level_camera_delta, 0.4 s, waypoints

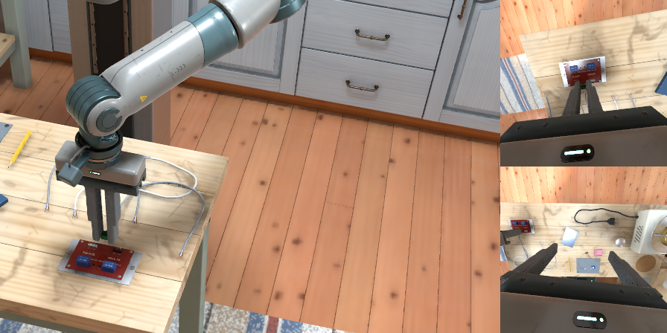R -494 712 992, 0 100 0, -94 0 34, 128. L -170 948 910, 0 100 0, -98 0 21, 14. Camera 996, 5 65 76, 100 -7 0

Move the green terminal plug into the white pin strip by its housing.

R500500500500500500500 L476507506500501501486
